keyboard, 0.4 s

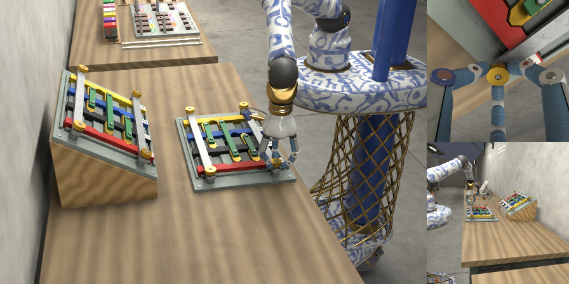R 166 728 1142, 0 100 0, 86 0 52, 28, tips 0 -21 147, 20 11 146, -19 11 147. Base. Camera 784, 0 51 86, 100 0 0

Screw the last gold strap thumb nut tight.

> w1 e13 x18 thumb 0 6 -3 index -7 -4 -3 middle 7 -4 -4
